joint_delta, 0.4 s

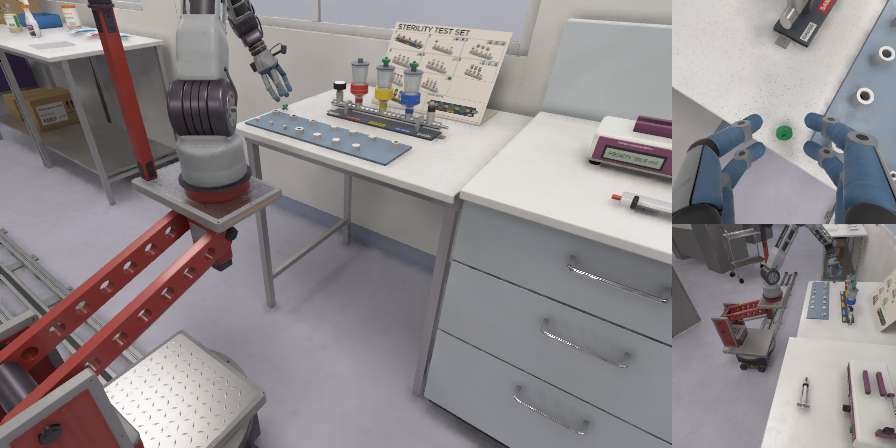R joints -37 32 102 -34 54 -153, 806 238 921, 24 -39 -89, -85 -53 0, 46, tips 19 -31 147, 18 31 147, -18 31 147, -18 -31 147. Torso joints 356. Base. Camera -243 -768 1316, 67 49 -55, 59 -80 0

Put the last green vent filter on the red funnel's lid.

R515520519480453501494t500505500i500494499m500493499r500506499 B500500500
